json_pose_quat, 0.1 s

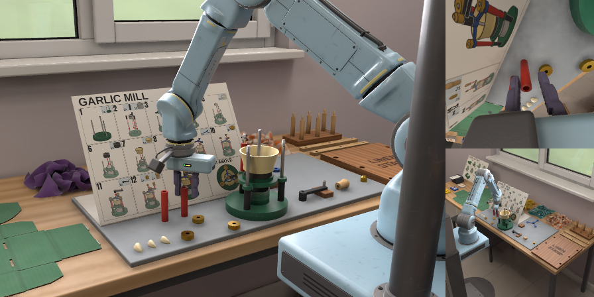R 534 219 834, 0 0 -100, -74 -68 0, 28. Base. Camera -412 693 1252, 81 -50 -29, -52 -85 1
{"arm": {"position": [0.534, 0.219, 0.834], "rotation": [0.001, -0.915, 0.403, 0.002], "gripper": 0.028}, "base": [0.000, 0.000, 0.000]}

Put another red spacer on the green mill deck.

{"arm": {"gripper": 0.011}}
